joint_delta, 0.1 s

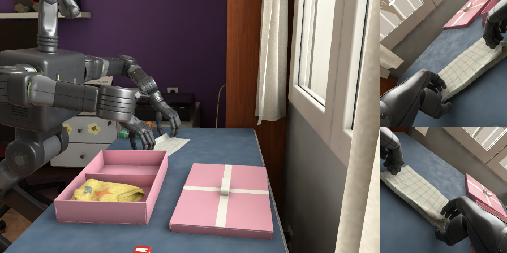R joints 93 7 -103 125 -135 102 -55, 361 44 35, 1 5 -100, 99 -10 1, 37, tips 15 21 124, 21 73 125, 4 73 125, -12 73 122, -28 74 109. L joints 84 79 -93 134 49 -50 50, 406 244 35, -1 -5 -100, -94 34 -1, 36, tips 15 -21 124, 21 -72 125, 4 -72 125, -13 -73 122, -28 -74 109. Torso joints 183. Base. Camera 735 -1127 469, -16 95 -28, 99 16 -1

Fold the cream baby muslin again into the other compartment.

R513485487506513499526499t500500500i499500500m500501500r499500500l500500500 L496514498514494502502501t500500500i500500500m500500500r500500500l500500500 B500500500
